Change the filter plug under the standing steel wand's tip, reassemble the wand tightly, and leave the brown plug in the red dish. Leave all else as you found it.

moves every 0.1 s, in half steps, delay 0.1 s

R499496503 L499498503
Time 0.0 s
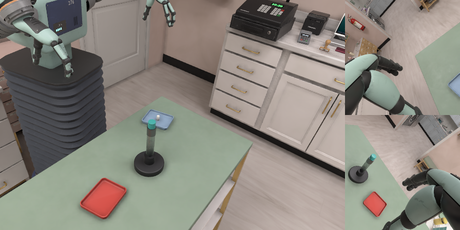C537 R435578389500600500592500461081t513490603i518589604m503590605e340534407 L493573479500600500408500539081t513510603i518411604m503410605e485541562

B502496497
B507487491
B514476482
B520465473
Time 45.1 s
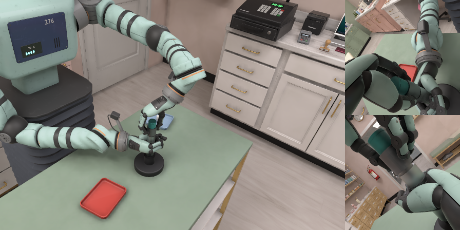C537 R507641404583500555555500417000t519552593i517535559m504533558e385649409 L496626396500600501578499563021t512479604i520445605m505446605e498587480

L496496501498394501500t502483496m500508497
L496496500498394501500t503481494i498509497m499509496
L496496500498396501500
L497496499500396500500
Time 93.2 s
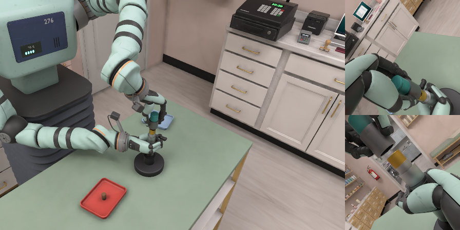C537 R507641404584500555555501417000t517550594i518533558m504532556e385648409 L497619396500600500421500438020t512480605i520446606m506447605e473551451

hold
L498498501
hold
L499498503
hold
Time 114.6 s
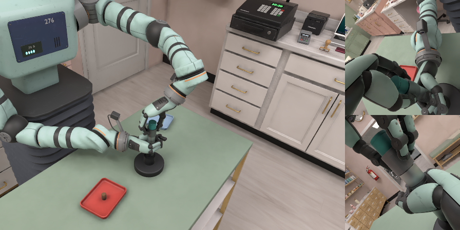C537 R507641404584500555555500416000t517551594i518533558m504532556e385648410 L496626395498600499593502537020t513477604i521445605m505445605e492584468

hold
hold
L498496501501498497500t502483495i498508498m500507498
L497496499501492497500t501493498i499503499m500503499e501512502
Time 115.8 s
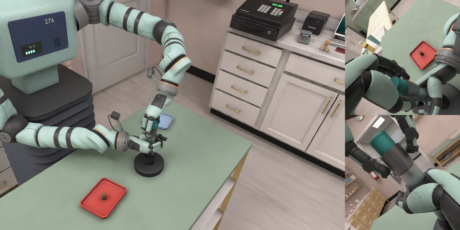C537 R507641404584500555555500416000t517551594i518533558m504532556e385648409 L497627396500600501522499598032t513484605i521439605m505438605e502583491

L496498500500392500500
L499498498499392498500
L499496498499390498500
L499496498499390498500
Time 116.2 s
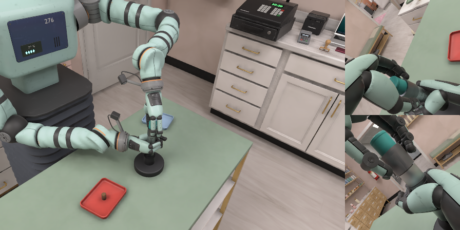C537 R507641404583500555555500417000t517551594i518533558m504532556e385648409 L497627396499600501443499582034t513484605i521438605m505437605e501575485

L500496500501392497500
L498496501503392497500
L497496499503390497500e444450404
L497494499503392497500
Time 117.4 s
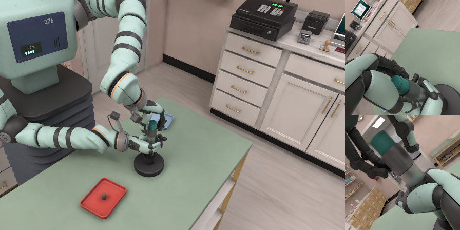C537 R507641404583500555555500417000t517551594i518533558m504532556e385648409 L497626396500600500422500438034t513484605i521438605m505437605e473555450

hold
L498496501500502500500t500494500i500505500m500505500
Lt500499500i500505500m500505500
L500498500500502500500i501500500m500505500
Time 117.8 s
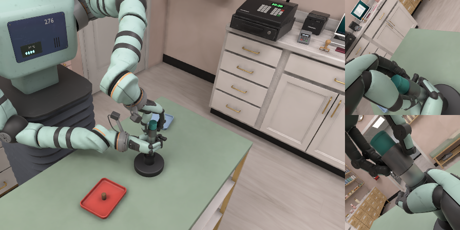C537 R507641404583500555555500417000t517551594i518533558m504532556e385648409 L497626396500600500421500439024t513479605i520442605m505443605e474554450

Li500499500m500503500
Lt501491498i499503499m500502499
Lt501484495i499507498m500505497
L498498501500518500500t501487497i499506499m500504498
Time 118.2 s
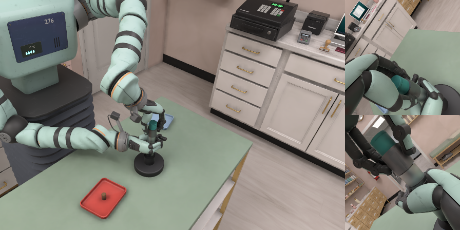C537 R507641404583500555555500417000t517551594i518533558m504532556e385648409 L497626396500600500420500440022t512478604i520443605m505444605e474554450

L498498501500550500500t501487497i499506499m500505498
L498498501500576500500i499507499m500506498
L498498501500594500500t501486496i499508498
L498498501500604500500t502484495m499507497
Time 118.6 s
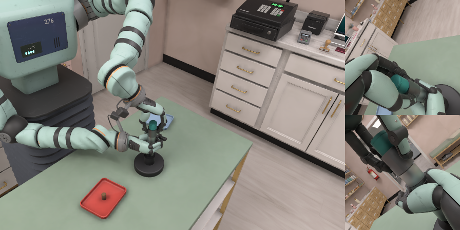C537 R507641404583500555555500417000t517551594i518533558m504532556e385648409 L497626396500600501401500489021t513478604i520444606m506444605e483551460

L498498501498606501500t502482494i499509497m499508497e566516583
L498498501498608501500t502482494i499510497
L497498499498608501500
L497498499499608503500
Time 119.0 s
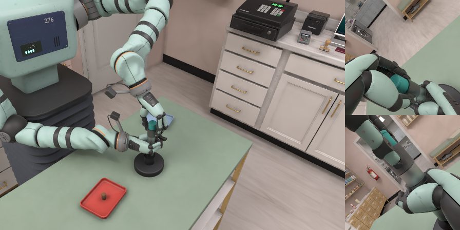C537 R507641404583500555555500417000t517551594i518533558m504532556e385648409 L497626395500600500424500565020t513477604i520443605m505445605e496556479

L498498501501606502500
L498498501500604500500
L497496499498600501500e516554530
L499498498499600503500
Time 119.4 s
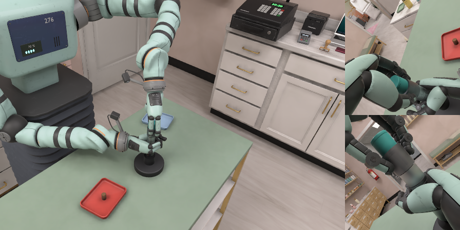C537 R506641404584500555555500416000t517551594i518533558m504532556e385648409 L496626396501600501493499600020t513477604i520444605m504445605e501566490

L499498498501604502500
L497498499498608501500
L495498498498610501500
L493496499500604500500
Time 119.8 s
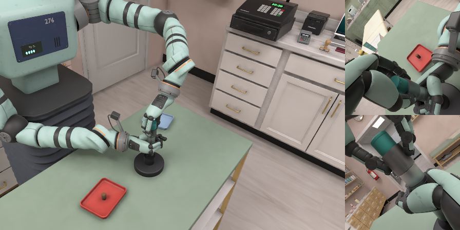C537 R507641404584500555555500416000t518551594i518533558m504532556e385648409 L497627396500600500567500575020t513477604i520444605m505445605e499580482

L493496499500590500500e454524406
L494498500501568497500e456520416
L494498502503536497500
hold
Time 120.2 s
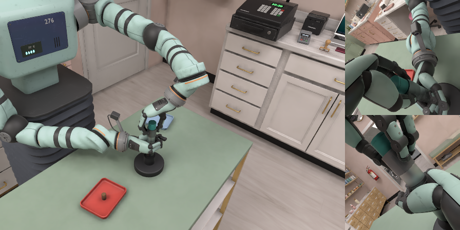C537 R506641404584500555555500416000t518551594i518533558m504532556e385648410 L496627395499600499594501534020t513477604i520444605m504445605e492584467

L496496501501502497500
hold
Lt500482494
Lt500489497i499506498m500504498
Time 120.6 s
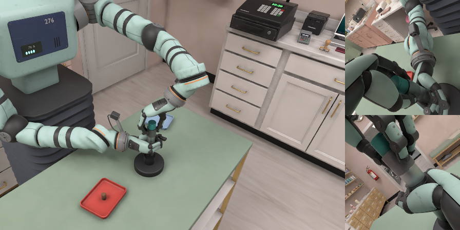C537 R506641404584500555555500416000t518551594i518533558m504532556e385648410 L496627395499600499594501533020t513478604i520444605m505445605e491584467

L496496501504496499500t500498500i500501500m500501500
L496498501502490499500t500501500i500499500m500499500e502512506
L498498501501478497500t501501500i500498500m500498500
L498496501501458497500t501501500i500497500m500497500
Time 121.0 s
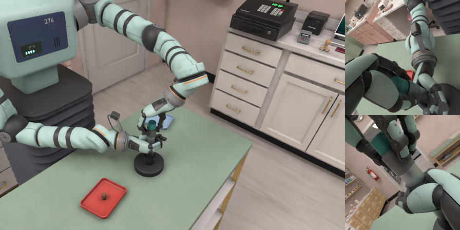C537 R507641404584500555555500416000t518551594i518533558m504532556e385648410 L496627395500600500591500541024t512481605i520443605m504444605e493585470

L498498501500430500500t501501500i500497500m500497500
L498498501500410500500t501504500i500495500m500495500
L499498503500402500500
L498498501498400501500t500502500m501497500e522488560
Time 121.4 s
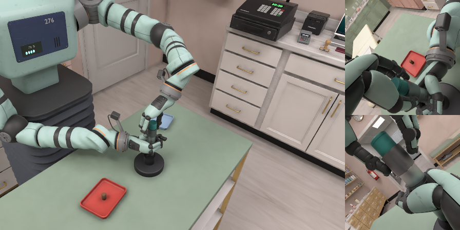C537 R507641404584500555555500416000t518551594i518533558m504532556e385648409 L497627396500600501550499587032t513484605i520438605m504439605e500586486

L497496499498400501500
L497496499500400500500
L497498499499402498500m500499500
L497498499499400498500
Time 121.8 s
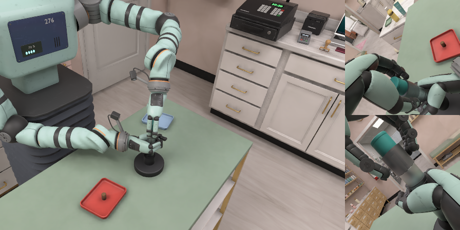C537 R507641404583500555555500417000t518551594i517533558m504532556e385648409 L497627396500600501476499597034t513484605i520437605m505438605e502579491

L497496499500400500500
L499496498499400498500
L499496498501400497500
L498496501501400497500
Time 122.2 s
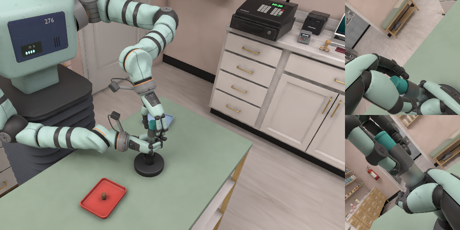C537 R507641404583500555555500417000t518551594i517533558m504532556e385648409 L497627396499600500416499554035t513484605i520437605m505437605e499573480

L496498501502400499500
L498496501502414499500e455460425
L497494499503454497500
hold
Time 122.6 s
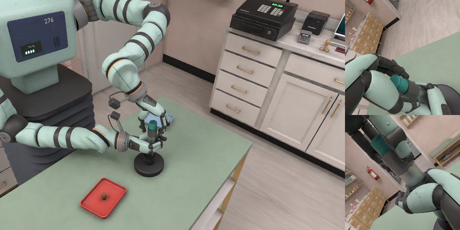C537 R507641404583500555555500417000t518551594i518533558m504532556e385647409 L497626395500600499400500499035t513484605i520437605m505437605e491565466

L499498503
hold
hold
Lt500498500i500501500m500501500
